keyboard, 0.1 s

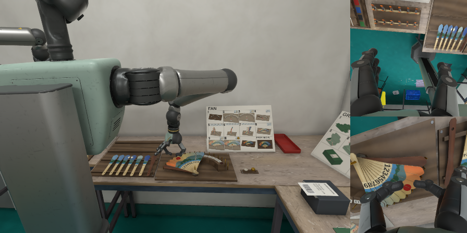R -35 557 931, -4 100 2, -96 -5 27, 19, tips 0 -19 129, 23 98 133, 0 17 130, -23 102 129. L -659 216 995, 0 100 -1, 100 0 -10, 126, tips 0 76 145, 23 -74 147, 0 -74 147, -23 -74 147. Base. Camera 632, -2 33 94, 100 5 0

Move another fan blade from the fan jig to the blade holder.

R> d27 s2 e1 x1
